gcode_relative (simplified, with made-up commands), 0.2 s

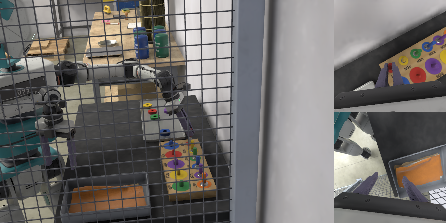R 420 -25 988, 0 0 -100, 88 47 0, 90. L 512 534 937, 36 22 -91, 53 -85 0, 14. Base. Camera 1691 -634 1756, -69 61 -40, 68 73 -5

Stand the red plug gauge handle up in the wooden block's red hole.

T2 G91 G1 X-0.7 Y-0.3 Z-1.4 A0.0 B0.0 C0.0 S0.0
